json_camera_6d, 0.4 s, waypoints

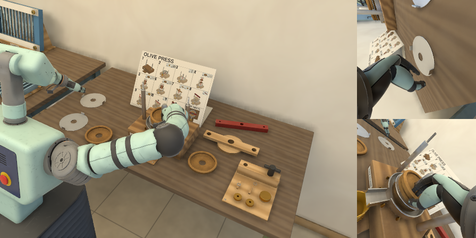R -57 19 1261, -10 61 79, -19 -79 58, 14, tips 12 27 104, 20 54 105, 4 54 105. L -543 -159 1594, 10 10 99, -95 -30 12, 10, tips 13 -23 104, 13 -55 105, 6 -36 62. Base. Camera 1720, 5 -78 -62
{"right": {"position": [-0.057, 0.019, 1.261], "rotation": [-0.977, 0.093, -0.191, -0.190, -0.790, 0.584], "gripper": 0.014, "thumb": [0.012, 0.027, 0.104], "index": [0.020, 0.054, 0.105], "middle": [0.004, 0.054, 0.105]}, "left": {"position": [-0.543, -0.159, 1.594], "rotation": [-0.305, 0.950, -0.066, -0.947, -0.295, 0.124], "gripper": 0.010, "thumb": [0.013, -0.023, 0.104], "index": [0.013, -0.055, 0.105], "middle": [0.006, -0.036, 0.062]}, "base": [0.000, 0.000, 0.000]}

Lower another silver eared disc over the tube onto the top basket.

{"right": {"position": [-0.060, -0.001, 1.244], "rotation": [-0.975, 0.096, -0.200, -0.198, -0.783, 0.589], "gripper": 0.019, "thumb": [0.012, 0.023, 0.105], "index": [0.020, 0.055, 0.106], "middle": [0.005, 0.056, 0.106]}, "left": {"position": [-0.543, -0.159, 1.594], "rotation": [-0.305, 0.950, -0.066, -0.947, -0.296, 0.123], "gripper": 0.010, "thumb": [0.013, -0.023, 0.104], "index": [0.013, -0.055, 0.105], "middle": [0.006, -0.035, 0.062]}, "base": [0.000, 0.000, 0.000]}
